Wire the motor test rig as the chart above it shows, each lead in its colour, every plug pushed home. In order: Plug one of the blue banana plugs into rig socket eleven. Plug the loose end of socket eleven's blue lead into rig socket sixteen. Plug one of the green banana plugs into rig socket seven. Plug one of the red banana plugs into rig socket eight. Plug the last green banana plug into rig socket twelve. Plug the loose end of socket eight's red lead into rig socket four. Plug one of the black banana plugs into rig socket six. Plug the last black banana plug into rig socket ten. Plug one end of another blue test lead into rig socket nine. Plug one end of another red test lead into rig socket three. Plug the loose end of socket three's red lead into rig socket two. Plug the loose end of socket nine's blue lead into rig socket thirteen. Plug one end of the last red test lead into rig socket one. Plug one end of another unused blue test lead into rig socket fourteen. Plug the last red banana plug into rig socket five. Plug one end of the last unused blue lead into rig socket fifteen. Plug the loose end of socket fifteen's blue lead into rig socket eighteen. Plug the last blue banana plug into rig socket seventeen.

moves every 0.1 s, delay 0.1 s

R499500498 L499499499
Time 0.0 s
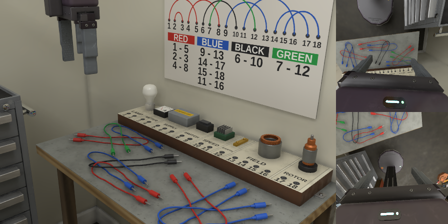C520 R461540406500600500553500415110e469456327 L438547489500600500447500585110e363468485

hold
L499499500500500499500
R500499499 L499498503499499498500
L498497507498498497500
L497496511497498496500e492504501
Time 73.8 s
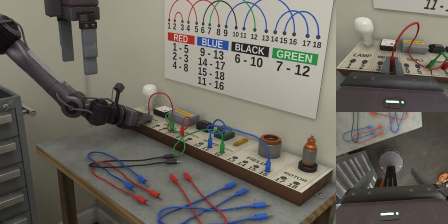C520 R462540406500600500553500415110e469457327 L484616548568532566570500428012e381539507

hold
hold
hold
hold
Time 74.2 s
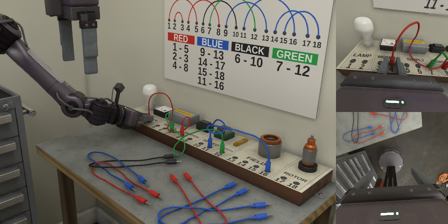C520 R461540406500600500553500415110e469457327 L484617548568532566569500428022e381539507

hold
hold
L497497496
L493494492499499500500
L488487486497499499500
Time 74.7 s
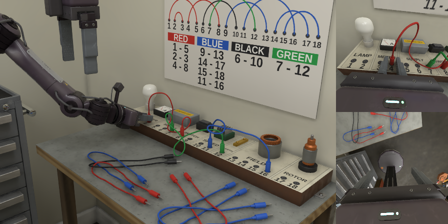C520 R461540406500600500553500415110e469457327 L483616547568532566570500428022e380539508

L486479481493498496500
L487468478484494492500
L490460475475491489503e466480500
L498461473468487487500
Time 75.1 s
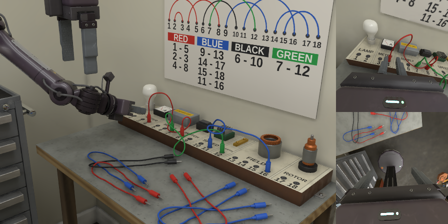C520 R461540406500600500553500415110e469457327 L478605539567539564573481435022e370534508

L505470472464484486500
L510482473463481486500
L512490475464479487500
L515496475464477488500
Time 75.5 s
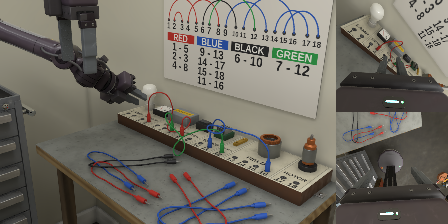C520 R461540406500600500553500415110e469456327 L480594528562556554576440475025e363529508

L516499474464476489500e532502502
L517500473464474490500
L517501473465472492500
L517503473466470494500
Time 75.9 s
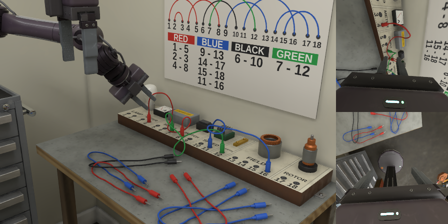C520 R461540406500600500553500415110e469456327 L488594517555573541562432538025e375530509

L517505474467469495500
L517510474469468496500
L516516475470467498500
L514526477471467499500
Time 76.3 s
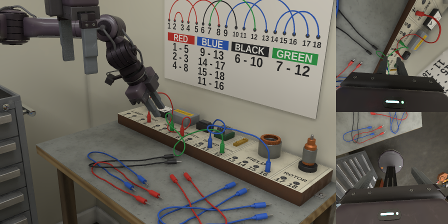C520 R461540406500600500553500415110e469456327 L496598506545586525527460588025e390534507

L512536479474468501500e527517488
L508539484480474502500e521517488
L505536490486482501500e514516490
L501527494492489501500
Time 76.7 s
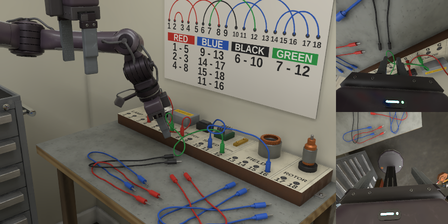C520 R462540406500600500553500415110e469456327 L501613498536593510487494599025e402542502

L500516496496494500500
L500506498498497500500
L499502499
hold
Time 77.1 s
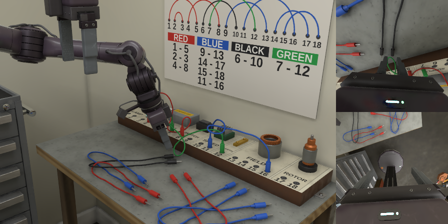C520 R461540406500600500553500415110e469456327 L501620497534594507478501598025e403546500

hold
hold
L499505500
L499511500501499499500
L499517500501498499500
